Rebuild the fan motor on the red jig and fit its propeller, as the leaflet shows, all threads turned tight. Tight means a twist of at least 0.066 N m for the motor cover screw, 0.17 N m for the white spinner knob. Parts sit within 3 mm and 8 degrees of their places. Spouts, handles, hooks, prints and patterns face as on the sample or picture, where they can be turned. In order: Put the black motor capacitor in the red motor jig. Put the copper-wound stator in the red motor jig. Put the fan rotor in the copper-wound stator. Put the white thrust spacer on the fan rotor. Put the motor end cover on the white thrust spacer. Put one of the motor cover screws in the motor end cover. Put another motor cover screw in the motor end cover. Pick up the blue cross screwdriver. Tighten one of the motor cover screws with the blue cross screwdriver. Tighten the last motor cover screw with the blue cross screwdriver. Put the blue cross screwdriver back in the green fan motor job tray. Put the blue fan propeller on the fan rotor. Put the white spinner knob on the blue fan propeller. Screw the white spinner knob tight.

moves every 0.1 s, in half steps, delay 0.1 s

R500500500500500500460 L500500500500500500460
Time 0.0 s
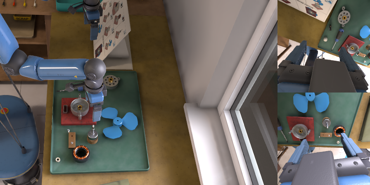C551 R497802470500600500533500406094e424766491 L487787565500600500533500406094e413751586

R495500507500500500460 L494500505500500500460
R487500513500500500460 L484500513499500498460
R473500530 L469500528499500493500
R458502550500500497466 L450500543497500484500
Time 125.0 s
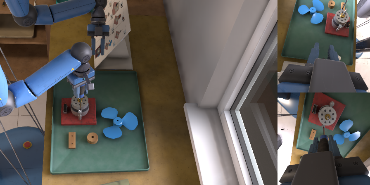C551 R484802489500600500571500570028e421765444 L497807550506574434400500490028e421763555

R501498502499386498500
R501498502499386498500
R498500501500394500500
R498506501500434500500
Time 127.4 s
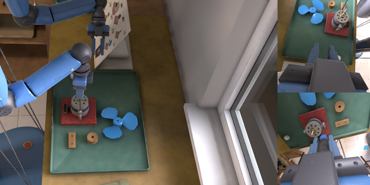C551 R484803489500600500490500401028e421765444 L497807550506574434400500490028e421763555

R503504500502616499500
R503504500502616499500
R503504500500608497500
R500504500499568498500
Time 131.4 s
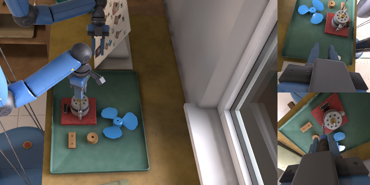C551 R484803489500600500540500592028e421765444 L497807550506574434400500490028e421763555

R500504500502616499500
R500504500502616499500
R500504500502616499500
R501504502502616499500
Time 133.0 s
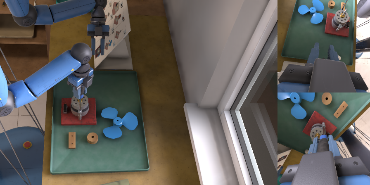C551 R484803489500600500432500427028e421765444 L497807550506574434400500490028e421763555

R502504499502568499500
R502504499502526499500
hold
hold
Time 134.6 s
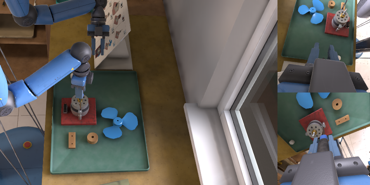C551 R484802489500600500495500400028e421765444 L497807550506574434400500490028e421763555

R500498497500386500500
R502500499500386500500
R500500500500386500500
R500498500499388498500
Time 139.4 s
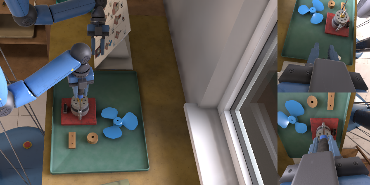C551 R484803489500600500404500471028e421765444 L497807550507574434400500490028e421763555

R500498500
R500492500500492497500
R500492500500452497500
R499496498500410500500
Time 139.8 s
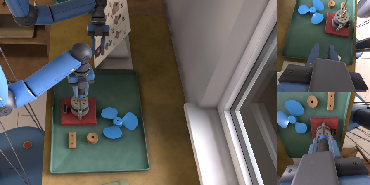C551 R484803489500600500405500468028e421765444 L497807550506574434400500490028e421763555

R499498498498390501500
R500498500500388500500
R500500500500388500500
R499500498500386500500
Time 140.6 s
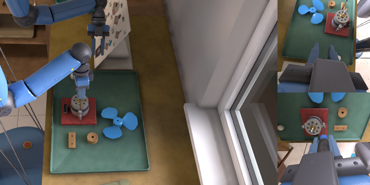C551 R484802489500600501538501408028e421765444 L497807550506574434400500490028e421763555

R502498499498386501500
R500500500498386501500
R500500500500386500500
R500498500500386500500
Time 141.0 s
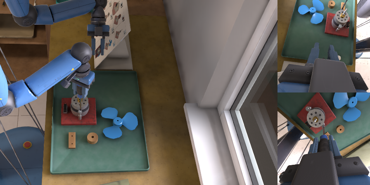C551 R484802489500600500595500470028e421765444 L497807550506574434400500490028e421763555

R500498500500388500500
R500500500500386500500
R501500502500386500500
R501500502500386500500
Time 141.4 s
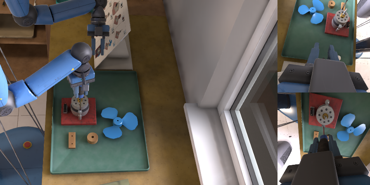C551 R484802489500600500584500554028e421765444 L497807550506574434400500490028e421763555

R500498500500388500500
R500498500502386499500
R500500500502386499500
R500500500500396500500
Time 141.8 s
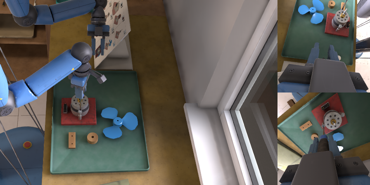C551 R484802489500600500513500599028e421765444 L497807550506574434400500490028e421763555

R498506501500434500500
R498510501
hold
R500504500500500500500
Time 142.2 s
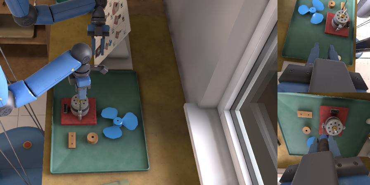C551 R484803489500600500463500593028e421765444 L497807550506574434400500490028e421763555

hold
hold
R500504500500534500500
R500504500502568499500
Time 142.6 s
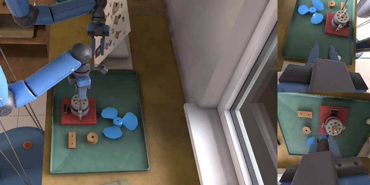C551 R484803489500600500466500594028e421765444 L497807550506574434400500490028e421763555

R500504500502580499500
R500504500502582499500
R500504500502582499500
R501504502500582500500
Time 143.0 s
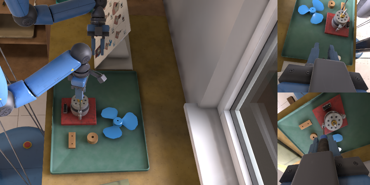C551 R484803489500600500524500597028e421765444 L497807550506574434400500490028e421763555

R503504500500584500500
R502504499502582499500
R500504500502582499500
R500504500502582499500
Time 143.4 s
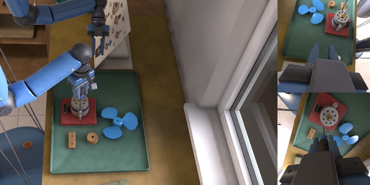C551 R484803489500600500575500566028e421765444 L497807550506574434400500490028e421763555

R500504500502582499500
R501504502502582499500
R501504502502582499500
R501504502502584499500
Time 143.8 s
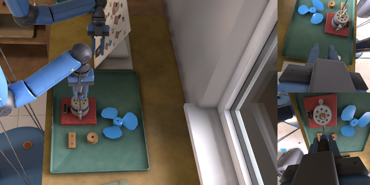C551 R484803488500600500599500511028e421765444 L497807550506574434400500490028e421763555

R501504502502584499500
R501504502502584499500
R501504502502582499500
R501504502502578499500
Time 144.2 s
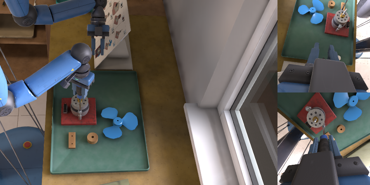C551 R484803489499600500588500452028e421765444 L497807550506574434400500490028e421763555

R503504500502562499500
R503504500502542499500
R503504500500532497500
R501504502500530497500
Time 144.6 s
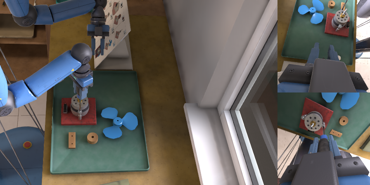C551 R484803489499600500563500423029e421765444 L497807550507574434400500490028e421763555

R500500500501494502500
R499500498500484503500
hold
hold
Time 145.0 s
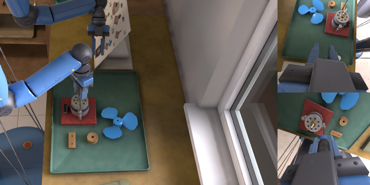C551 R484803489500600500564500423029e421765444 L497807550506574434400500490028e421763555

hold
R499502498
R499504498500506500500
R499504498498528501500
R499504498498546501500
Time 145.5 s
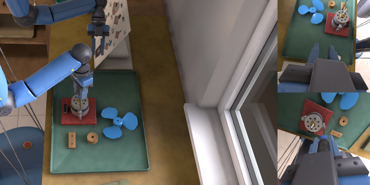C551 R484803489500600500563500422028e421765444 L497807550506574434400500490028e421763555

R500504500501536502500
hold
R500504500500508500500
hold
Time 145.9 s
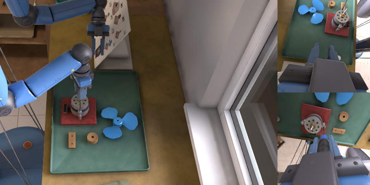C551 R484803489499600500546500411028e421765444 L497807550506574434400500490028e421763555

R500504500500506500500
R499502498500498500500
R499498498501492502500
R499492498500492500500
R500484500
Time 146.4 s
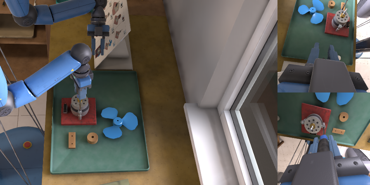C551 R484803489500600501549501413028e421765444 L497807550506574434400500490028e421763555

R510484500500502500500
R525488495500506500500
R548494492498510501500
R567498497500512500500
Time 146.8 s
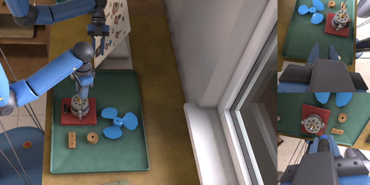C551 R486801488500600500548501412028e423765445 L497807550506574434400500490028e421763555

R563500526500504500500
R541500557502494499500
R517496571515496503500
R500494572533504509500 L497498500
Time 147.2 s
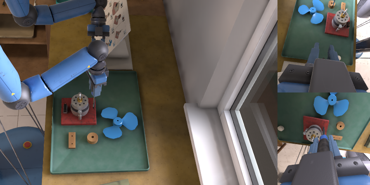C551 R499801494499600500546501411028e434763452 L498807550506574434400500490028e421763555

R493490558555522517500 L498492488
R496488542572538522500 L499484473
R500486528572540522500 L501470450
R502484522562536519500 L503458431
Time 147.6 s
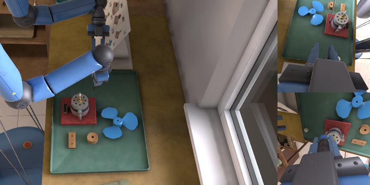C551 R498799507491592538530539413028e434763449 L497806547506574433400500490028e420764554

R503486516545526515500 L503452421
R502492512528516509500 L500458420
R498496507512508506500 L500482428
R500498503504502502500 L504508438
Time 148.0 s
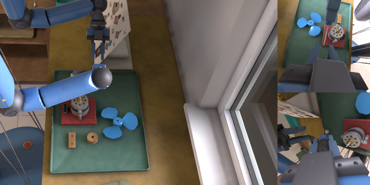C551 R499797511493572569508570429028e428764444 L498796530506575434400500490028e417764550

L504528451
L504536461
L502532470
L501522482
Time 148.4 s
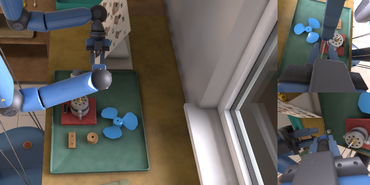C551 R499797511493571570507571430028e428764444 L499801519506575434400500490028e416765548

L501510492
hold
hold
L500500500500498500472
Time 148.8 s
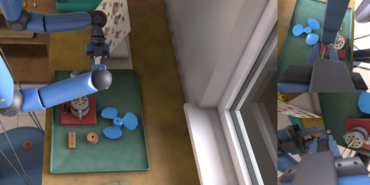C551 R499796511493571570507571430028e428764444 L499804516506574434400500490028e416765548

hold
hold
L498498501
hold
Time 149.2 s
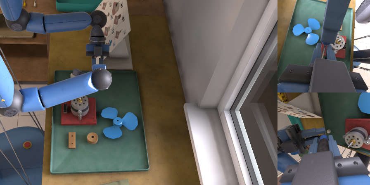C551 R499796511493571570507571430028e428764444 L499804516507574434401500489010e415765548

hold
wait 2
R499500498500500500522
hold
L500498500500500500500
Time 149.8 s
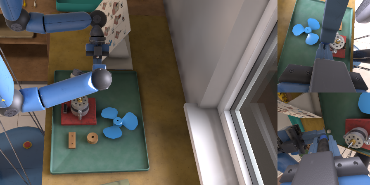C551 R499796511493570571507571430028e428764444 L499804516507575434401500490005e415765548

hold
L500500500
hold
R499494496
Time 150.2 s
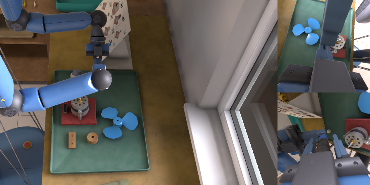C551 R499797511493571571507571430050e428764444 L499804516507575434401500490005e415765548

R500486487
R502470470
R505452452
R506438438
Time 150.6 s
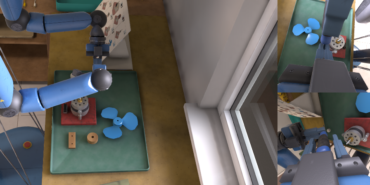C551 R499792506493571571507571430050e428764443 L499804516507575434401500490005e415765548

R506432428
R497454420492500499500
R482494411476498499500
R467530408465498498500 L497502503503494503500
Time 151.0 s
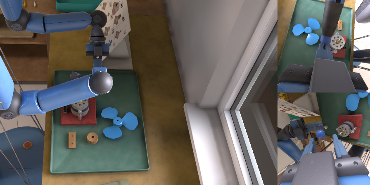C551 R499781489494574567507567426050e429764442 L499804516507575434401500490005e415765548

R460552409461500496500 L491506505505482506500
R457562412459500497500 L480514511511464514500
R456564414458500496500 L468526518517442525500
R457562412458498496500 L458536524522424531500
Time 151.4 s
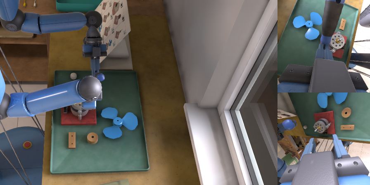C551 R491792470496590543508543410050e420765440 L496807518513580441405493469005e410765547

R458562410458498496500 L451540529526412535500
R461560413459500497500 L448542532527408537500
R461556421462500497500 L447542533526408538500
R468544436469500497500 L450542530526406538500
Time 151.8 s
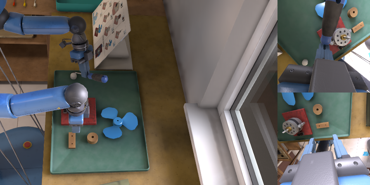C551 R482805451498599514509514401050e407765439 L485816525519594471449484415005e395765548

R480530457477500498500 L452542526527406540500
R490518475486498499500 L456550522524420532500
L463564517516444523500
L472578513509470514500
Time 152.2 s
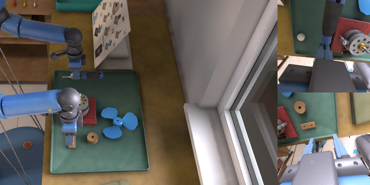C551 R478811442500600500510500401050e399764439 L475827530504600497513497401005e394765549

L487588506504488505500
L496578501
L500556500
L500536500
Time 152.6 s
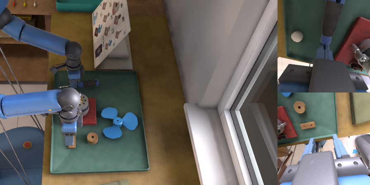C551 R478811442500600500510500401050e399764439 L472845532500600501522501402005e397765549

L500526500
L500516500
hold
hold
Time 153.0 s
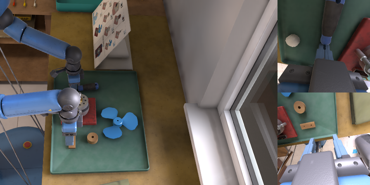C551 R478811442500600500510500401050e399764439 L472850532500600500522500402005e398765548

L500498500500500500521
hold
hold
hold
hold
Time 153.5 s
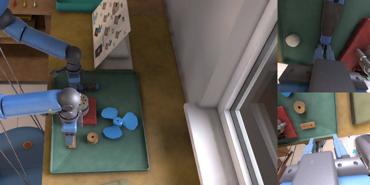C551 R478811442500600500510500401050e399764439 L472850532500600500522500402018e398765548

hold
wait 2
R508504509500498500508 L500488500
R520510522500496500500 L498472501
R539518538500490500500 L497452515500502500500
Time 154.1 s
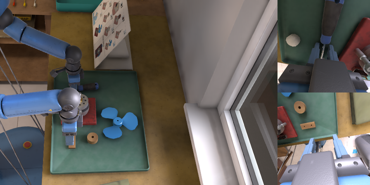C551 R479811443500600500511500401050e400764439 L472849532500600500522500402026e398765549

R554526554500484500500 L492436532500504500500
R566530565500482500500 L489426547500506500500
R569532570502480499500 L488422558500508500500
R571534571502480499500 L489420563500508500500
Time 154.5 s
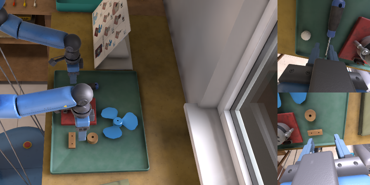C551 R490817454499600499521499402058e412765439 L470835538501600500519500402026e392764549

R572534573500480500500 L486420563500508503500
R571532571500480500500 L487426557501508502500
R571532571502480499500 L489436550501508502500
R572534570502480499500 L492454538
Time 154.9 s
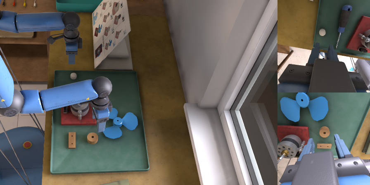C551 R506825470499600499536499407058e431764445 L468818551501600500513500401026e388764546

R572534570502480499500 L496470524500502500500
R567532567502482499500 L497486513500502500500
R558530559502482499500
R536528535
